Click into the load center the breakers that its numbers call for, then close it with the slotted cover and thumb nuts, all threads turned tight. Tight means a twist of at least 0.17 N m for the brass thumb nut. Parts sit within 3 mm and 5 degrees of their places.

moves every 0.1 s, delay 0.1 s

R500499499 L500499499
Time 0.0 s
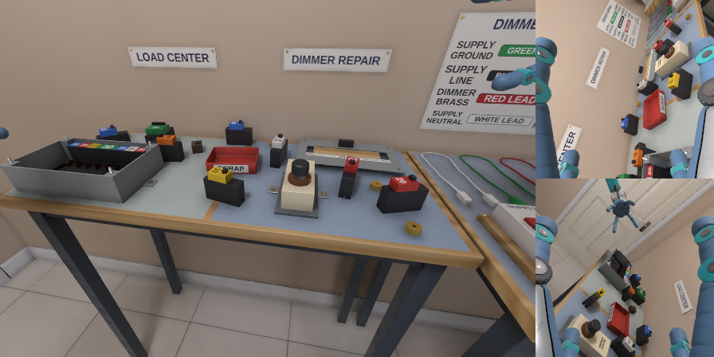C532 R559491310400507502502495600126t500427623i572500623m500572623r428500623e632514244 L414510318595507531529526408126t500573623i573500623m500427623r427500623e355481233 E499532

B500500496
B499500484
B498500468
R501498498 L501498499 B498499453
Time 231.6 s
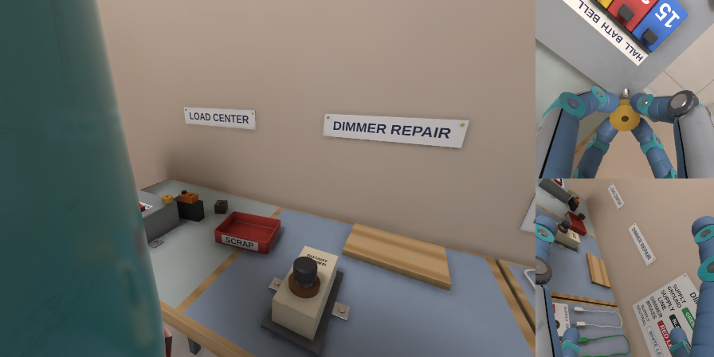C521 R602495219451507587587495550126t500427623i572500623m500572623r428500623e583518122 L395547394500600500447500415017t500515622i515500622m500484621r484500621e412449339 E558521

hold
hold
L500501500500493500500t500485492i478499487m500522487r522499487
L500502500500485500500t500486492i479499488m500520488r521499488
L500504500500477500500t500487493i480499489m500519489r520499489
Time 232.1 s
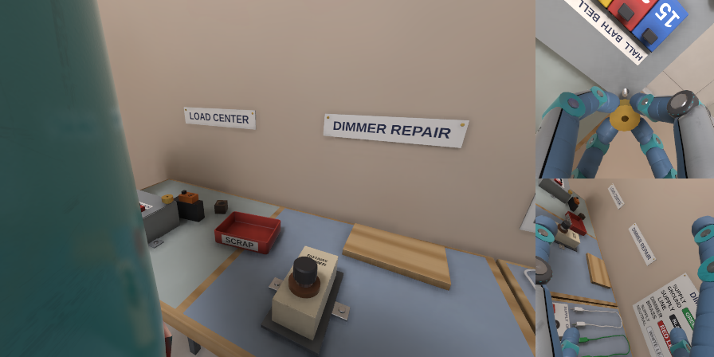C521 R602496219451507587587495550126t500427623i572500623m500572623r428500623e583518122 L395548394500600500453500412018t500515622i515500622m500484622r484500621e412449339 E558521

L500506500500470500500i481499490m500518490r519499490
L500507499500469500500t500488494i482499490r518499490
L500506499500473500500i482499490m500517491r518499491
L500507499500482500500i482499490r518499491
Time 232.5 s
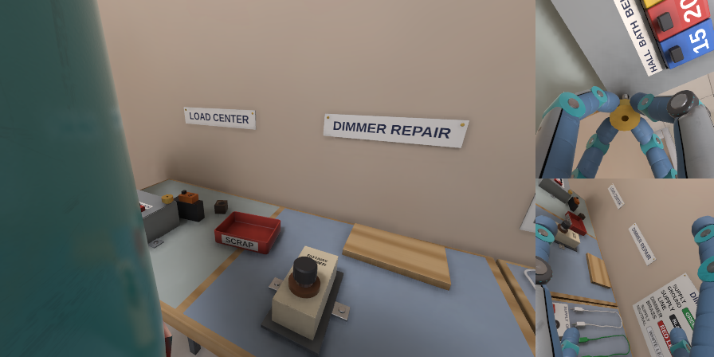C521 R602495219451507587587495550126t500427623i572500623m500572623r428500623e583518122 L395551393500600500493500400018t500515622i515500622m500484622r484500622e413451341 E558521

L500508500500491500500i483499491r517499491
L500508500500496500500t500488494i483499491r517499491
L499507500500503500500i483499491m500516491r517499491
L500505500500524500500i483499491r517499491
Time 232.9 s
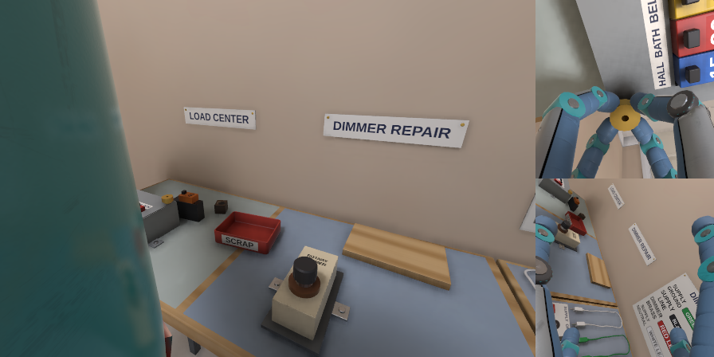C521 R602495219451507587587495550126t500427623i572500623m500572623r428500623e583518122 L395554394500600500506500400018t500515622i515500622m500484622r484500622e413454342 E558521

L500502499500545500500i483499491r517499491
L501500499501554499500t500489494i483499491r517499490
L501500500500557499500i483499491m500517491r518499491
L501501500500557500500i484498491r518498490
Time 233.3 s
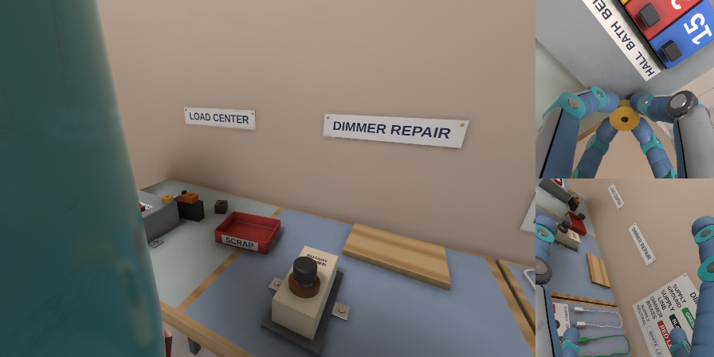C521 R602496219451507587587495550126t500427623i572500623m500572623r428500623e583518122 L395555394500600500445500416018t500515622i515500622m500484622r484500622e413454342 E558521

L501500500500556499500i484498491r518498491
L501500500500557499500i484498491r517498491
L501501500500558499500i484498491r518498490
L501500500500557499500i484498491r517498490
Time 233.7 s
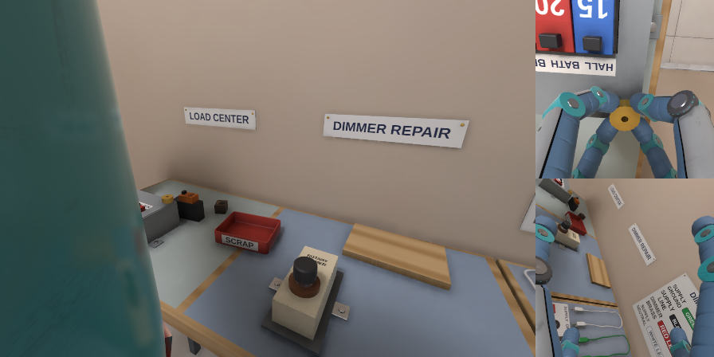C521 R602495219451507587587495550126t500427623i572500623m500572623r428500623e584518122 L394555394499600500401499486018t500515622i515500622m500484622r484500622e413454342 E558521

L501500500500556499500i484498491r517498490
L501500500500556499500i484498491r517498491
L501500500500556499500t500489495i483498491r517498491
L501500500500557499500i483498491r517498491
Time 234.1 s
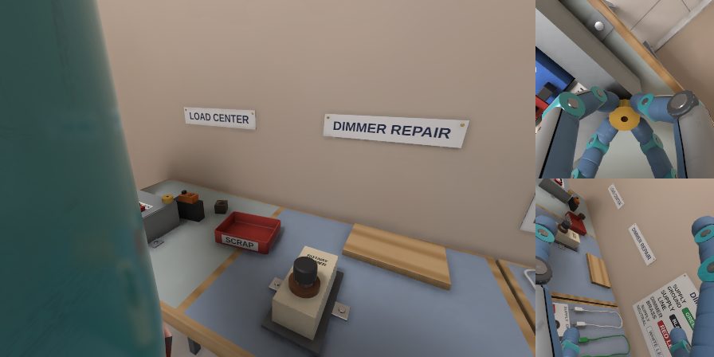C521 R602495219451507587587495550126t500427623i572500623m500572623r428500623e583518122 L394555394499600500423500564018t500515622i515500622m500484622r484500622e413454342 E558521

L501500500500556499500i483498491r517498491
L501500500500556499500i483498491r517498491
L500500500500556499500i483498491r517498491
L500500500500557499500i483498491r517498491
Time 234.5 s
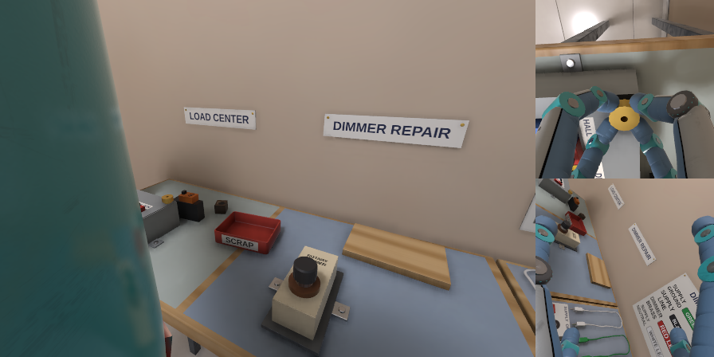C521 R602495219451507587587495550126t500427623i572500623m500572623r428500623e583518122 L394555394500600500497500600018t500515622i515500622m500484622r484500622e413454342 E558521

L500500500500556499500i483498491r517498491
L500500500500556499500i483498491r517498491
L500500500500556500500i483497492r517497491
L500500500500556500500i483497492r517497491
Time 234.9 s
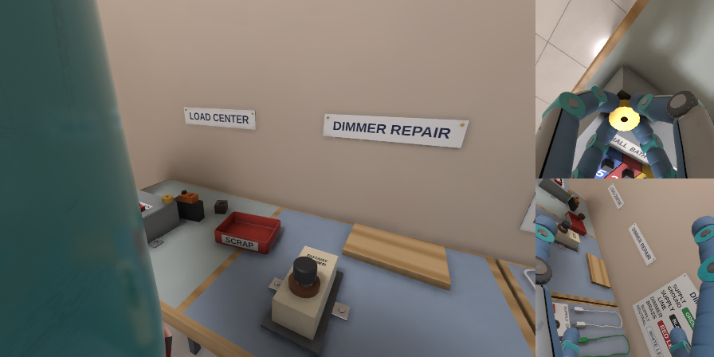C520 R602496219451507587587495550126t500427623i572500623m500572623r428500623e583518122 L395555394500600500573500568018t500515622i515500622m500484622r484500622e413454342 E558521

L500500500500556500500i484497492r517497491
L500500500500556499500i483497491r517497491
L500500500500556499500i484497491r517497491
L499500500500556500500i484497491r517497491
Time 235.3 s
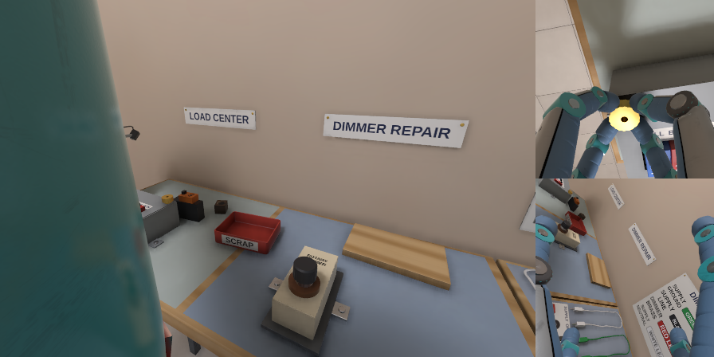C520 R602496219451507587587495550126t500427623i572500623m500572623r428500623e583518122 L395555394500600500600500491018t500515622i515500622m500484622r484500622e413454342 E558521

L499500500500556500500i484497491r518497490
L500500500500556500500i484497491r517497490
L500500500500552500500i484497491r517497490
L499500500500533500500i484497491r517497490
